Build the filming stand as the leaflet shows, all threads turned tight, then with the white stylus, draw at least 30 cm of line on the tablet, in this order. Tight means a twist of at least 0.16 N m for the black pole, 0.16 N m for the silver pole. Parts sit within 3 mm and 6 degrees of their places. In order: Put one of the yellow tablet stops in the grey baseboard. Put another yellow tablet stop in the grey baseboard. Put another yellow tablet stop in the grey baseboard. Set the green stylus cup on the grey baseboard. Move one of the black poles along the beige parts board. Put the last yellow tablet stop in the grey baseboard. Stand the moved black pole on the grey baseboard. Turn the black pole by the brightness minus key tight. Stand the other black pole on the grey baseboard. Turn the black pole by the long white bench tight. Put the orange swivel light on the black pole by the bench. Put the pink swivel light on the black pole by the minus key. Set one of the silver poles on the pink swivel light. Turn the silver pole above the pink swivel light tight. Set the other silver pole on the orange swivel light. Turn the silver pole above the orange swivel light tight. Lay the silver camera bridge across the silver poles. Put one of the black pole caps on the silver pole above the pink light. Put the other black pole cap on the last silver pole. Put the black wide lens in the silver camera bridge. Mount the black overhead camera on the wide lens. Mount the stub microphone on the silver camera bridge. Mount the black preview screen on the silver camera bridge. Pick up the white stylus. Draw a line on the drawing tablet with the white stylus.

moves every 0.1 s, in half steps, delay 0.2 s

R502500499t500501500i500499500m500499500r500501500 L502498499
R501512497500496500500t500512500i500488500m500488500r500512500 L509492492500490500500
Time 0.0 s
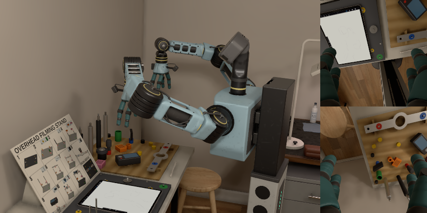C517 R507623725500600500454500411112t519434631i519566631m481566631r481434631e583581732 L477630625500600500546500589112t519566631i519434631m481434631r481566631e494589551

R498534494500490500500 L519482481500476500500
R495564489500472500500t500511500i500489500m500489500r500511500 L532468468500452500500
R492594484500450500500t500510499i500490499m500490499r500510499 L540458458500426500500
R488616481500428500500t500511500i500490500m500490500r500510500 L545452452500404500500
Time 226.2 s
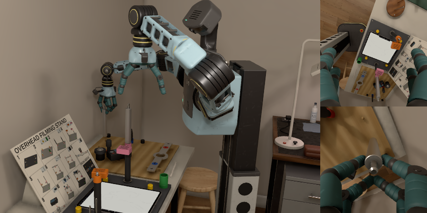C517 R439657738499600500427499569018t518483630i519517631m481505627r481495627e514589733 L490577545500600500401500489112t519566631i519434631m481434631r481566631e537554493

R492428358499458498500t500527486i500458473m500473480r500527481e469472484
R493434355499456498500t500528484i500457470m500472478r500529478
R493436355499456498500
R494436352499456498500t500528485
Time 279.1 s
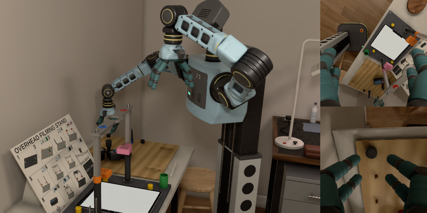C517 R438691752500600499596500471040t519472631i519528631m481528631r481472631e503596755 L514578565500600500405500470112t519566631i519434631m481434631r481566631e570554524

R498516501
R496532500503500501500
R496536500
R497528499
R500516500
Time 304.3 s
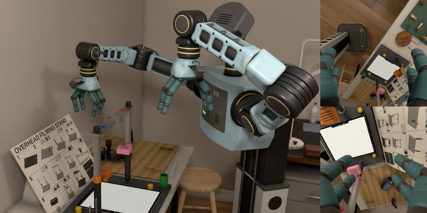C517 R438616603498600500415498553063t518460631i519540631m481539631r481461631e484574660 L522578502500600500404500471112t519566631i519434631m481434631r481566631e577554460

R483578629500526500500
R486580627502524499500
R490582625502524499500
R491584624500524500500
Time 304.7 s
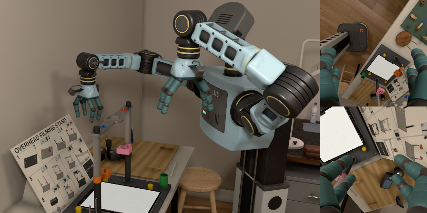C517 R434629626499600500425499566063t518460631i519540631m481539631r481461631e491581674 L522578503500600500404500471112t519566631i519434631m481434631r481566631e577554460

R496586624500526500500
R500588623500526500500
R504590621500526500500
R506592617501524502500
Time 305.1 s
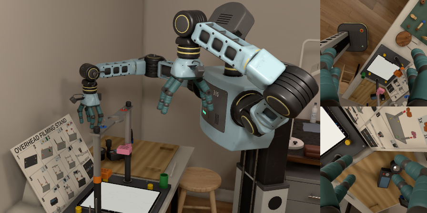C517 R432643645499600500434500575063t518460631i519540631m481539631r481461631e499587683 L521578503500600500404500471112t519566631i519434631m481434631r481566631e577554460

R509596615501524502500
R513600610500524500500
R515604602500522500500e510514508
R517602589501520502500
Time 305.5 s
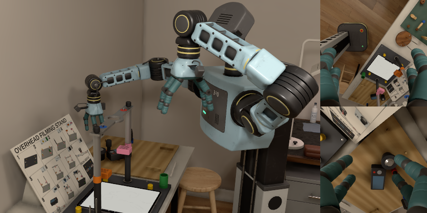C517 R433662668500600500448500585063t518460631i519540631m481539631r481461631e505591688 L522578503500600500404500471112t519566631i519434631m481434631r481566631e577554460

R513588565501514502500
R510568538501508502500
R506540517
hold
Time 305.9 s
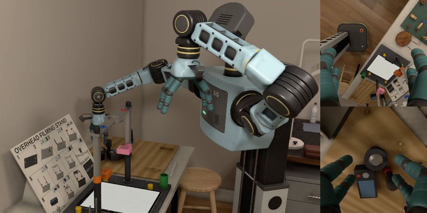C517 R436679683500600499458501591063t518460631i519540631m481540631r481461631e507594689 L521577503500600500404500471112t519566631i519434631m481434631r481566631e577555460

hold
hold
hold
hold
R502498496
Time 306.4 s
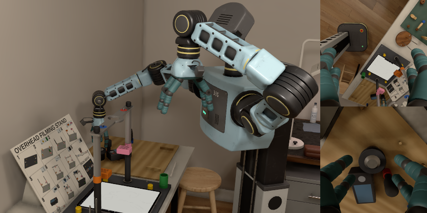C517 R436683684500600500458500591063t518460631i519540631m481540631r481461631e506595688 L522578503500600500404500471112t519566631i519434631m481434631r481566631e577555460

R501498494
hold
hold
hold
R506518498e490496492 Le501492497
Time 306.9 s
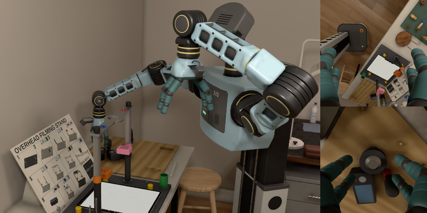C517 R436683684500600500458500591063t518460631i519540631m481540631r481461631e506595688 L521578503500600500404500471112t519566631i519434631m481434631r481566631e577555460

R507536500
R507542500
R506534501
R503518501
hold
